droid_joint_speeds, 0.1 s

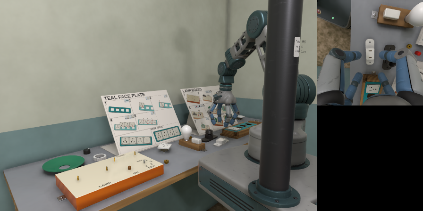R joints 62 -50 21 108 -3 47 11, 519 -218 119, 7 2 -100, 93 -37 6, 68, tips 0 -43 157, 44 0 157, 0 44 157, -44 0 157. Torso joints 590. Base. Camera -325 524 374, 90 -41 -15, -42 -91 -2

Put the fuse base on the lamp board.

[-0.05, 0.04, 0.19, -0.04, 0.04, -0.08, -0.02, 0.57, 0.000, 0.000, 0.000, 0.000, 0.000, 0.000, 0.000, 0.000, 0.000, 0.000, 0.000, 0.000, -0.001, 0.000, 0.000, 0.00]
